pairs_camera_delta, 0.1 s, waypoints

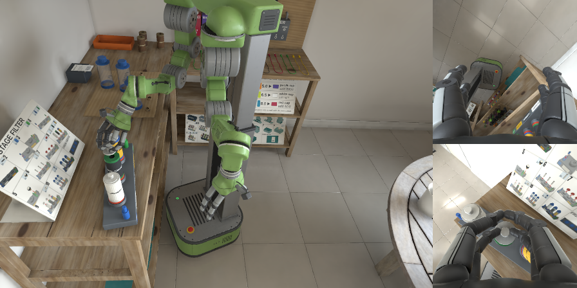R -411 10 1020, -51 85 13, -74 -50 45, 0, tips 18 -7 146, 18 6 146, -18 15 146, -18 -15 147. L 28 188 893, -8 73 68, -81 35 -47, 126, tips 18 74 147, 18 -74 147, -18 -74 147, -18 74 147. Base. Camera 965, 8 -73 -68

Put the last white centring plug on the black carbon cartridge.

R: position x=+2 y=+6 z=+4 rotation rx=-0.2 ry=+0.0 rz=-0.2 thumb thumb_x=+0 thumb_y=+2 thumb_z=-1 index index_x=+0 index_y=-3 index_z=-1 middle middle_x=+0 middle_y=-5 middle_z=-2 ring ring_x=+0 ring_y=+5 ring_z=-2 | L: position x=-1 y=-1 z=+0 rotation rx=+0.0 ry=+0.4 rz=+0.0 | base forward=+0 left=-1 turn_left=+0.0
